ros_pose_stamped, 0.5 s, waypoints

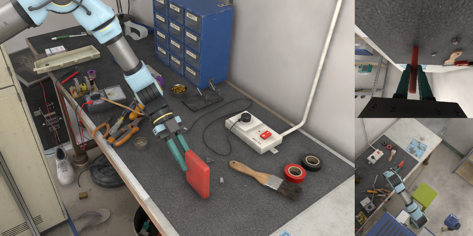R 690 -488 829, 3 -80 -60, 100 0 5, 17. Camera 310 -1012 1508, 43 66 -62, 83 -56 -1
pose: {position: {x: 0.6897, y: -0.4878, z: 0.8286}, orientation: {x: 0.640, y: 0.623, z: -0.301, w: 0.334}}
gripper: {position: 0.0172}

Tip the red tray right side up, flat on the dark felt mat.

pose: {position: {x: 0.6939, y: -0.5045, z: 0.8484}, orientation: {x: 0.738, y: 0.515, z: -0.200, w: 0.389}}
gripper: {position: 0.0134}
